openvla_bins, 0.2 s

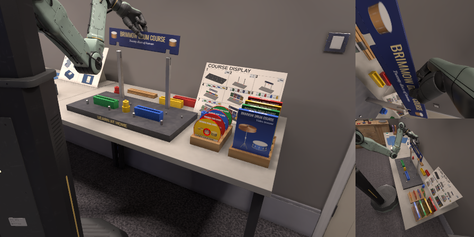R -185 -431 1156, 56 83 5, 46 -36 81, 0, tips 19 44 148, 31 62 150, 7 64 149, -14 52 68. Base. Camera 485, 4 -91 -41

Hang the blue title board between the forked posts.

128 134 121 128 129 127 1 128 128 128 128 128 128 128 128 128 128 128 128 128 128 128
